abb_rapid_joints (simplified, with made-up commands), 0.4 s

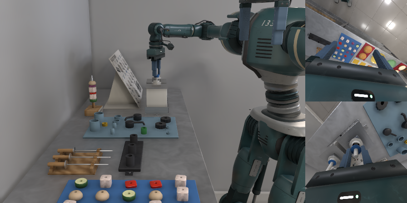R joints 110 94 -107 110 -90 93 -123, 342 -475 1069, 0 0 -100, 66 75 0, 30. L joints 149 67 -116 106 119 -112 39, 351 348 1294, 0 0 -100, 0 100 0, 110. Torso joints 492. Base. Camera 763 942 1341, -26 -93 -27, -96 27 0
T_ROB_R: MoveAbsJ [110.4,93.9,-107.5,110.0,-90.2,93.4,-122.7], v10, fine, tool0;
T_ROB_R: g_MoveTo 29.6;
T_ROB_L: MoveAbsJ [149.3,67.1,-116.3,105.7,119.3,-112.0,39.3], v10, fine, tool0;
T_ROB_L: g_MoveTo 110.0;
Set_torso [491.7];
Set_base [0.0,0.0,0.0];

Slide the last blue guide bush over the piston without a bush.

T_ROB_R: MoveAbsJ [109.0,94.1,-108.3,110.1,-90.9,91.1,-122.7], v30, fine, tool0;
T_ROB_R: g_MoveTo 25.9;
Set_base [0.1,0.1,0.0];
